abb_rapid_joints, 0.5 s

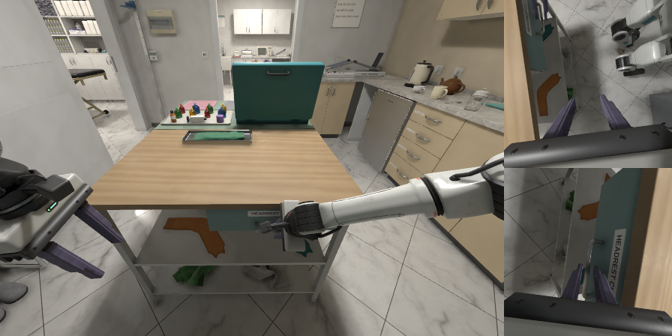R joints 95 25 -125 99 -131 45 6, 567 -89 725, 52 14 -84, 85 0 53, 26. L joints 127 78 -119 124 -76 81 -46, 376 299 899, 10 -18 -98, -99 -1 -10, 60. Torso joints 271. Base. Head 0 34. Camera 159 0 1259, 83 0 -56, 0 -100 0
T_ROB_R: MoveAbsJ [94.8,25.0,-125.3,98.7,-130.8,45.0,6.2], vmax, fine, tool0;
T_ROB_R: g_MoveTo 25.8;
T_ROB_L: MoveAbsJ [126.9,77.6,-118.7,123.8,-76.5,80.9,-45.6], vmax, fine, tool0;
T_ROB_L: g_MoveTo 59.8;
Set_torso [270.9];
Set_base [0.0,0.0,0.0];
Set_head [-0.1,34.1];

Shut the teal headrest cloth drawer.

T_ROB_R: MoveAbsJ [102.3,30.2,-126.0,109.6,-127.6,48.5,6.6], vmax, fine, tool0;
T_ROB_R: g_MoveTo 36.8;
Set_base [-0.1,0.0,0.0];
Set_head [-0.1,34.2];
